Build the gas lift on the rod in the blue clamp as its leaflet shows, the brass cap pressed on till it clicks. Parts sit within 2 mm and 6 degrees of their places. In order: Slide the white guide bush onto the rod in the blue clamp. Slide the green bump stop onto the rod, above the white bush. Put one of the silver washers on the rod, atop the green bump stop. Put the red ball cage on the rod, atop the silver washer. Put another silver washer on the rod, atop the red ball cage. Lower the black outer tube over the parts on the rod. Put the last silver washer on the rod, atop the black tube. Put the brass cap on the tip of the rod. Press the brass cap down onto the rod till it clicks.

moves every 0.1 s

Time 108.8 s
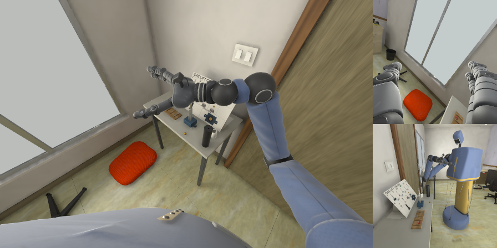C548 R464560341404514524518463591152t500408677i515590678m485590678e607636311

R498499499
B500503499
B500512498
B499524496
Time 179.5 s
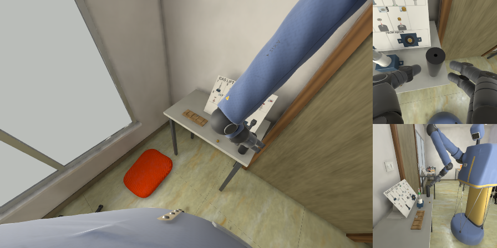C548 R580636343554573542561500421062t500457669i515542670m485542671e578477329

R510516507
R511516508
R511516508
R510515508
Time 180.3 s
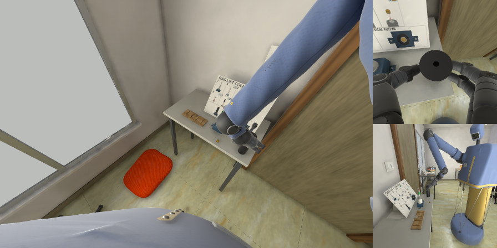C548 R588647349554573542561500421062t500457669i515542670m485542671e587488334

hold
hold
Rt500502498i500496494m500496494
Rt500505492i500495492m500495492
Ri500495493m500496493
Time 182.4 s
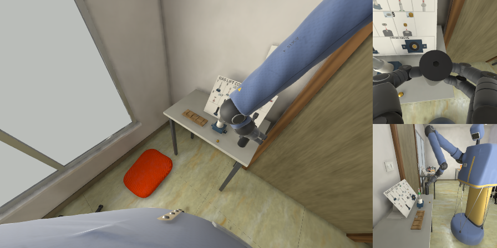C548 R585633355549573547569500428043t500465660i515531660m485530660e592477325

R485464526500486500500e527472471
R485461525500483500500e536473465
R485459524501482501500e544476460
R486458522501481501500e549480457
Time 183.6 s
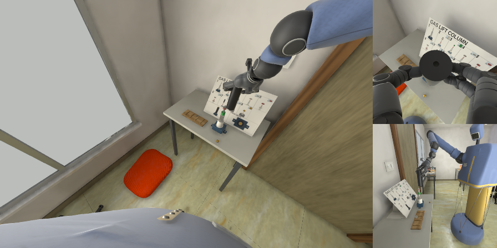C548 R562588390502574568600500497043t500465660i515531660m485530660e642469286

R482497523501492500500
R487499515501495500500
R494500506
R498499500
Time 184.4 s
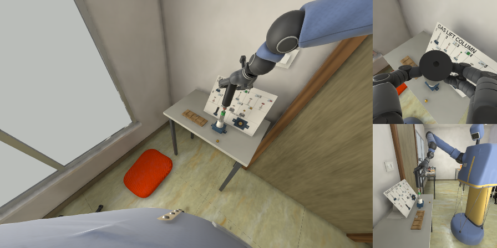C548 R559588396498573568600500503043t500465660i515531660m485530660e643472289

R498498499
R498498499
hold
R498498499
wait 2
R497507500499500499500
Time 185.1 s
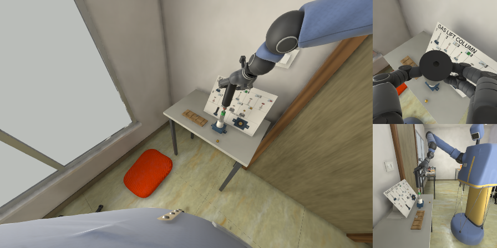C548 R559588396498573568600500503043t500465660i515531660m485530660e642472289

R496518501
R497529501499500499500e499517517
R499536500e501522518
R499539498e503526519
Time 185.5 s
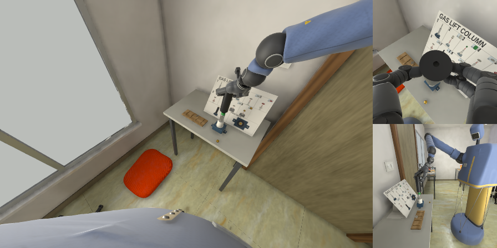C548 R558603397499574567600499503043t500465660i515531660m485530660e641478296

R498540498
R498539498e514544518
R499536498e518548514
R500528498e511534510
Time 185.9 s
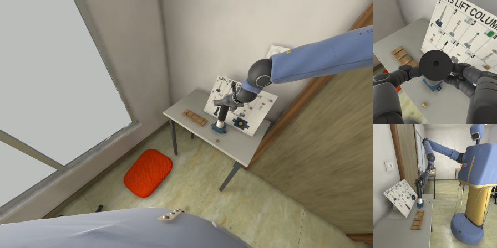C548 R558621396499574567600499503043t500465660i515531660m485530660e644495304

R498520498e505520507
R497515498e503515505
R498513499e503514504
R499513499t500513494e503514504
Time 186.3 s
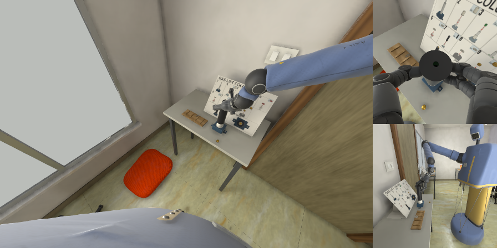C548 R558628396499574567600498503043t500465660i515531660m485530660e645501308

R499513499e504513503
R499507499e504509501
Re503505499
hold
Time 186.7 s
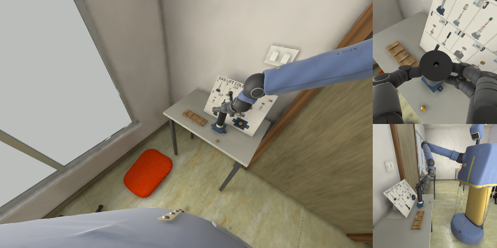C548 R558631396499574567600498503043t500465659i515531660m485530661e645504309

hold
hold
hold
hold
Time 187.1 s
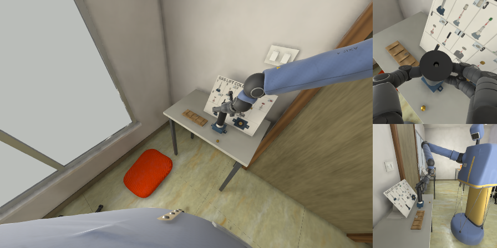C548 R558631396499574567600498503043t500465659i515531660m485530661e645504309

R499498499
hold
hold
hold
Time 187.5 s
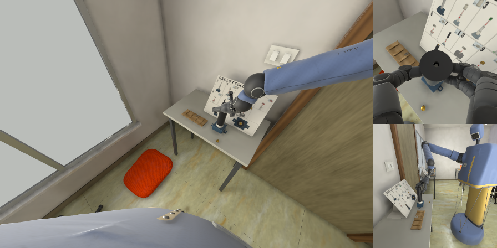C548 R558631396499574567600498503043t500465659i515531660m485530661e645504309

R499498499
R499500499
R499502498
R499502498
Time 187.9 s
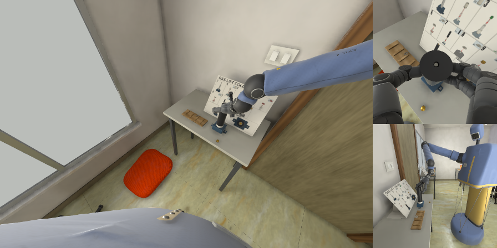C548 R558632396499574567600499503043t500465659i515532660m485530661e645505309

R499502499e508513499
R498502499e511519498
R499503499e510518498
R499503499e509516498
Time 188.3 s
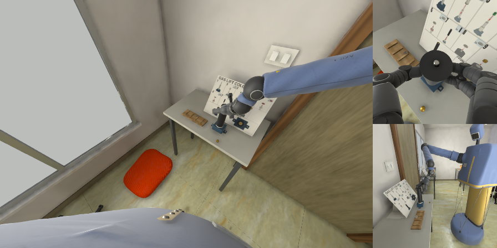C548 R558634396499574567600499503043t500465659i515532660m485530661e648511309

R498501499e507511498
R498501499e504507499
Re502503499
hold
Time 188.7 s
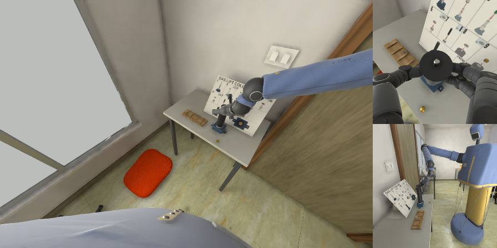C548 R558636396499574567600498503043t500465659i515532660m485530661e648513310

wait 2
R499499499t500506497i500494498m500495498
Rt500501500i500499500m500499500
Rt500499502i500501500m500502500
Rt500498505i500503500m500503500
Rt500497507i500504502m500504500
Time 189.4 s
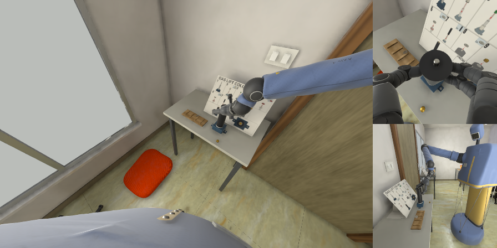C548 R558636396499574567600499503046t500464660i515533660m485531661e649513310

Rt500491511i500507509m500508508
Rt500493508i500505508
Rt500498501i500504506m500506507
Rt500502497
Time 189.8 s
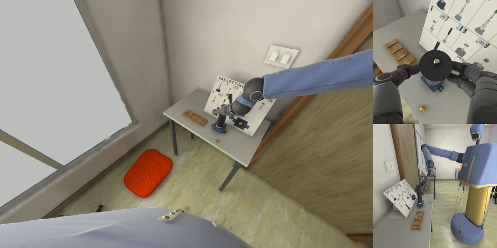C548 R558636396499574567600499503062t500456671i515540669m485540668e649513309

hold
Rt500500499
Rt500500499
R498496495
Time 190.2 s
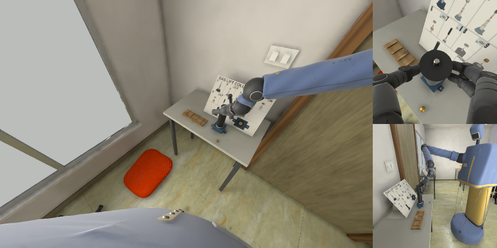C548 R558636396499574567600499503061t500458668i515541669m485541669e649513309

R498492487
R499489481
R499488477
R498489478500501500500e500489495
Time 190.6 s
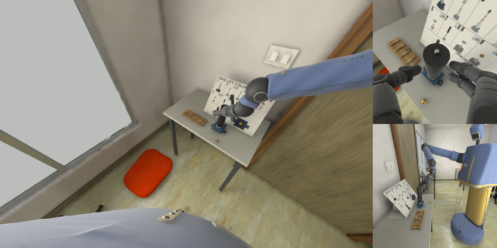C548 R558632389499574567600499503060t500458668i515541669m485541669e650510307

R495492480498505500500e488484505
R490499482496510500500e474491520
R484506487495514500500e458496534
R480510491494518500500e444494542
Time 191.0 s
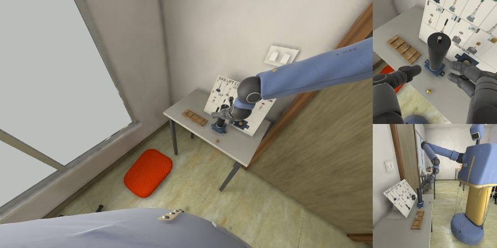C548 R555632381507577564599500490060t500458668i515541669m485541669e639505315

R479512496494521500500
R479513500494522500500
R479513504493523501500
R479513509492526503500e443497526
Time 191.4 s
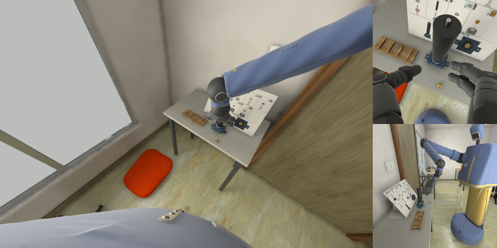C548 R548637380522582553593499463060t500458668i515541669m485541669e614504331

R480513513492527504500e440486520
R481511516493527504500e454496516
R483509517494526505500e474514514
R486510517495526507500e483518512
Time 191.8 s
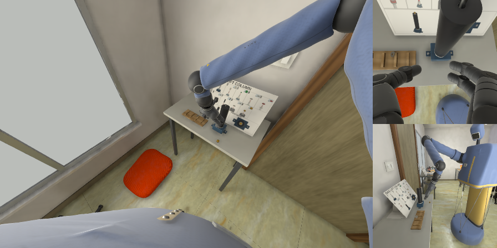C548 R540644386534590529567499426060t500458668i515541669m485541669e594503338

R488509518496526507500e479507509
R487508519496526507500e482509508
R486507519497526508500
R487508519498525508500
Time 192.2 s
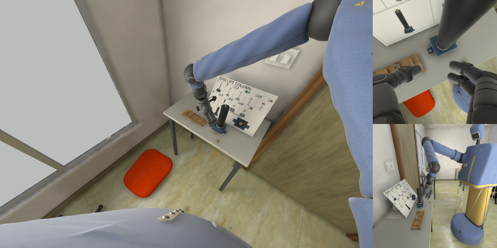C548 R534648394531595509531499405060t500458668i515541669m485541669e587508342

R490508519499525508500
R489508519500526508500
R488508519501526508500
R488509520502526508500
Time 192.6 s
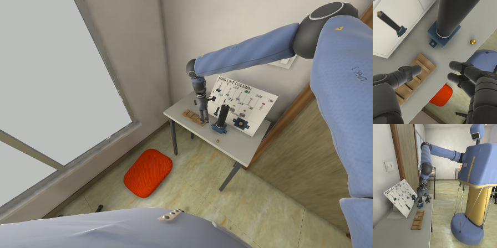C548 R529653403520598497491499400060t500458668i515541669m485541669e588520344

R487510521503526508500
R486512521504525508500
R487514520504524507500e507526502
R487515518504522507500e505525502
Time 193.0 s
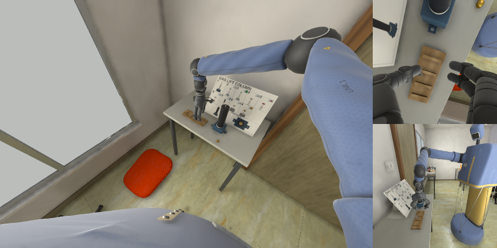C548 R523658412507600496453499412060t500458668i515541669m485541669e590532346

R489515514504518505500
R493514508504513503500
R496509504503507502500
hold
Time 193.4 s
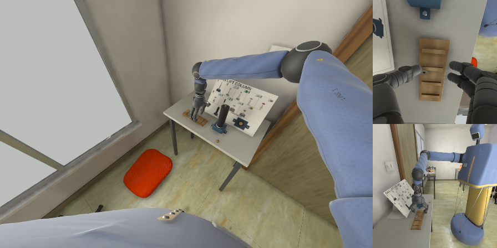C548 R520665417500600499436500423060t500458668i515541669m485541669e592540346

R499499499501501500500
hold
hold
R496500497
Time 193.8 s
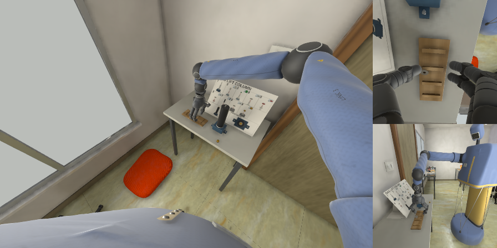C548 R520665417500600500435500424060t500458668i515541669m485541669e593540346

R493501495
R492504494
R494506495
R497506497
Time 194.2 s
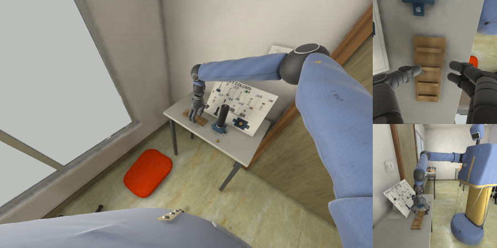C548 R518667415500600500435500424060t500458668i515541669m485541669e592541347

R499505499
R497503501
R494501503
R493499505
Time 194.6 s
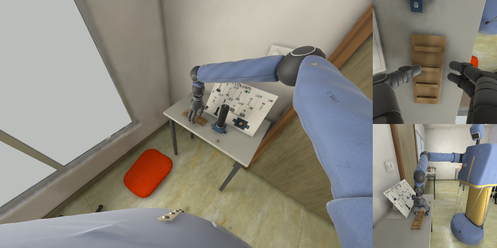C548 R516669416500600500435500424060t500458668i515541669m485541669e590543347

R493498506
R495495506
R497489506
R499488509
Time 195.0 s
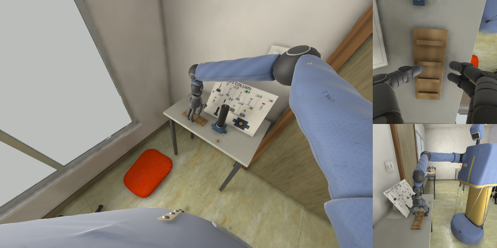C548 R515667419500600500435500424060t500458668i515541669m485541669e588542348

R499493511
R499497508
hold
R499499500
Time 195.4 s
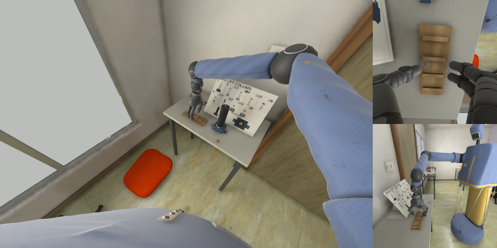C548 R515665422500600500435500424060t500458668i515541669m485541669e585541348

hold
hold
R499502499
R500506500500499500500
R500509500
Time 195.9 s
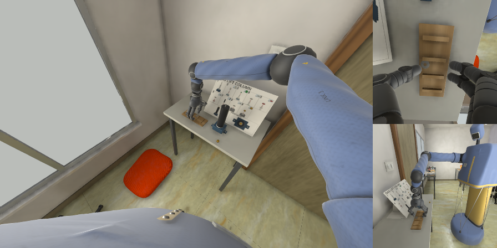C548 R515667422500600500436500423060t500458668i515541669m485541669e585543348

R499508499
R499506499
R499505499
R496503496
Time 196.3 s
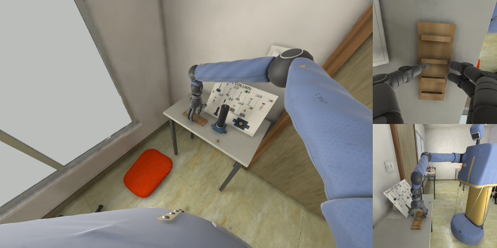C548 R515670422500600500436500423060t500458668i515541669m485541669e585545349

R492501491
R489499488
R488499486
R488499486e498499501
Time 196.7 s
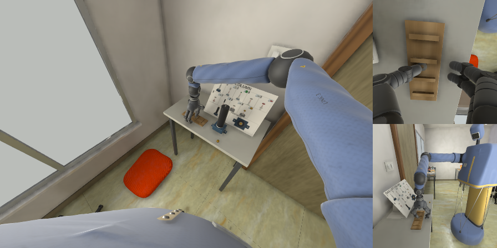C548 R511671418500600500436500423060t500458668i515541669m485541669e585545349

R488499486
R488499487
R489500487
R492498491
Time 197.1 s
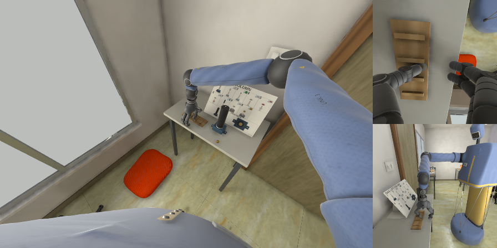C548 R506672412500600500436500423061t500458668i515541669m485541669e585546349

hold
hold
R500499500i500499499m500499499
R503498504t500506494i500490490m500490490
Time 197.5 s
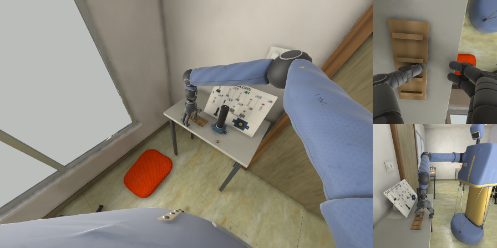C548 R506672412500600500436500423059t500458667i515540669m485540669e585546349

R507498509t500512491i500488491m500488491
R508498511i500489493m500489493
R508499510i500493498m500493498
R505502506
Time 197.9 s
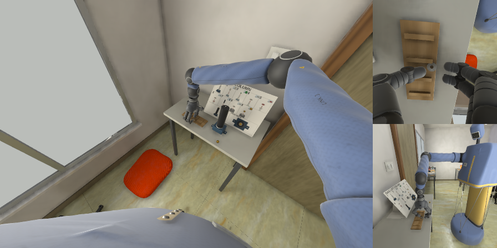C548 R509672416500600500436500423036t500470659i515528660m485528660e585546349

R502505503t500502500
R500507500t500503500
R499506500t500496503i500497499m500496499
R499503500t500502500i500499500m500499500
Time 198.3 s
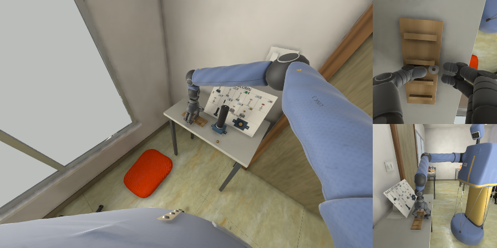C548 R510675417500600500436500423031t500471659i515525660m485524660e584548349

hold
Ri500501500m500502500
Rt500502500i500501500
R499499499m500501500
hold
R500499498
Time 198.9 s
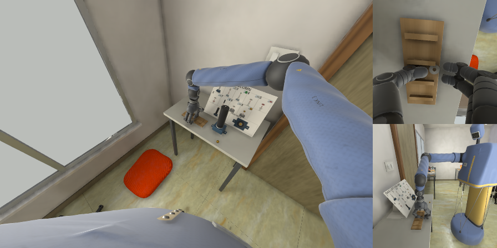C548 R510675417500600500436500423029t500474658i515525660m485526660e584548349

R501499497
hold
hold
Rt500499500
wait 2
Rt500505500i500495500m500495500
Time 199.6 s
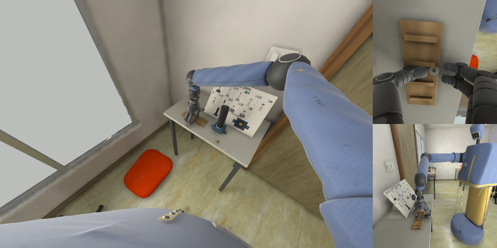C548 R511675416500600500436500423030t500473658i515525660m485526660e585548349

hold
Ri500495500m500495500
Rt500503500i500495500m500495500
Ri500495500m500495500
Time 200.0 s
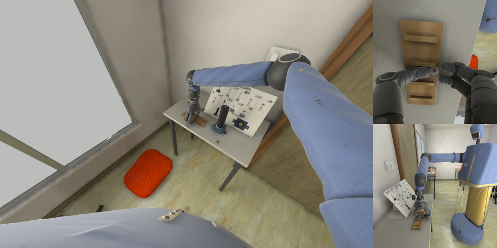C548 R511675416500600500436500423018t500479658i515519660m485519660e585548349

Rt500502500i500495500m500495500
Rt500503500i500495500m500495500
Rt500504500i500495500m500495500
Rt500504500i500495500m500501500
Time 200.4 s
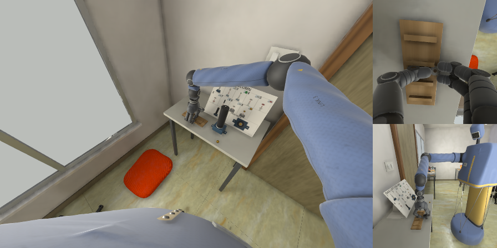C548 R511675416500600500436500423010t500482659i515514660m485515661e585548349

Rt500499500i500499500m500499500
Rt500501499i500500499m500498499
Ri500500499
R499496499t500503499i500498499m500496499
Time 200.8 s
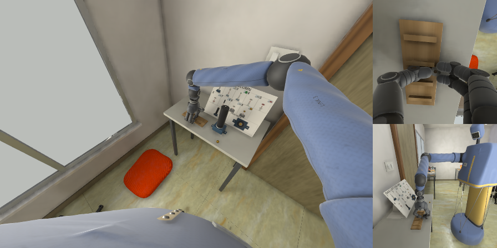C548 R511675416500600500436500423009t500482658i515512659m485515660e585548349

R499490499
R500482499
R502476498t500504498i500498499m500495498
R508469496t500505498
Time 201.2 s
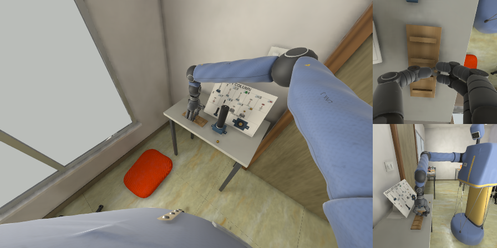C548 R512667416500600500436500423007t500482658i515510659m485514661e587544348

R516463493i500497499m500494497e517476494
R521458491t500506497m500493497e522469491
R523457489t500506497e519459489
R524456488t500505498i500498500m500495498e519458487
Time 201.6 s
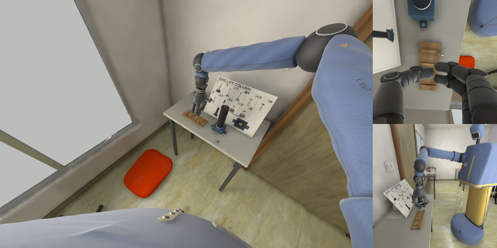C548 R521649412500600501436501423000t500488656i515508658m485508658e597529344

R524456488i500497499m500497499e522467486
R519465491t500502503i500499502m500499502e518480489
R508483496e506493496
Rt500499502i500502502m500502502e498501501
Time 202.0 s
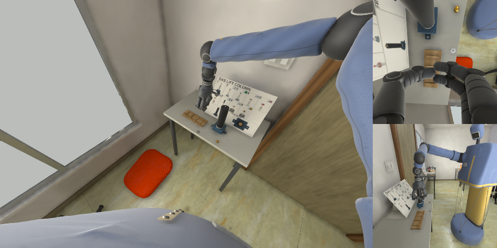C548 R528637409500600501436500423000t500490658i515507660m485507660e605518339

R498500500t500501499i500499500m500499500
Rt500504497i500496498m500496498
Rt500505497i500495498m500495498
R498503496500496500500t500501499i500499499m500499499
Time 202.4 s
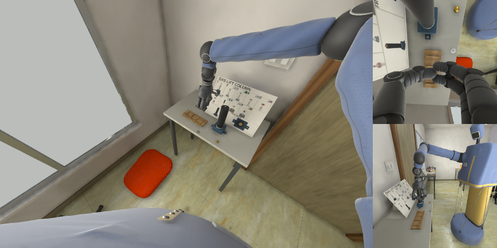C548 R528638409500600500437500423000t500492657i515505659m485505659e604518339

R496509493500490500500t500491501i500510501m500510501
R494514490500484500500t500482502i500519501m500516501
R493517488500479500500t500482502i500519501m500519501
R493518487500476500500t500488501i500514501
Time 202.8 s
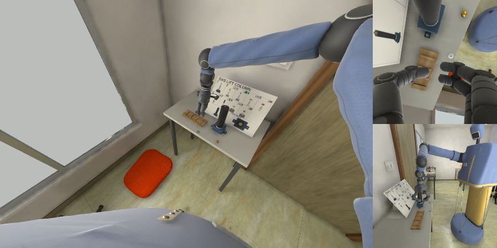C548 R526645404500600500460500408024t500475659i515522660m485521660e604519339

R493517487500474500500m500508500
R493516487500473500500e495500502
R494515488500474500500i500501500e494499502
R495515489500474500500
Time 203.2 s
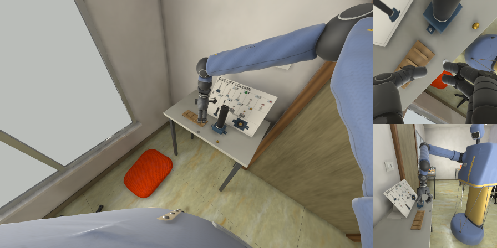C548 R523652399500600500500500400032t500472659i515527660m485527660e602519340

R495516489500473501500
R495515489500474501500
R495516488500474500500
R495517488500473500500
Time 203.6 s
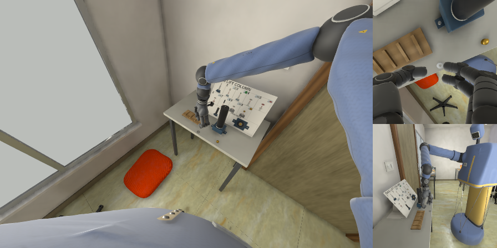C548 R521660394500600500540500408032t500472659i515527660m485527660e600520341

R495517488500474500500e492501503
R496518488500475500500e492501503
R497519490500477500500
R497517493500483500500
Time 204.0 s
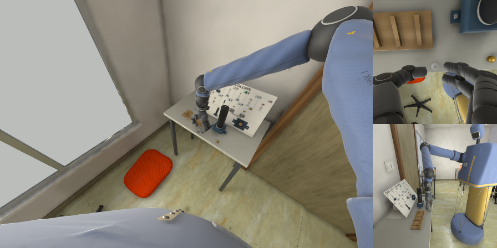C548 R521669390500600500571500429032t500472659i515527660m485527660e597520342

R498513496500488500500
R498507498500493500500
R499502499
hold
hold
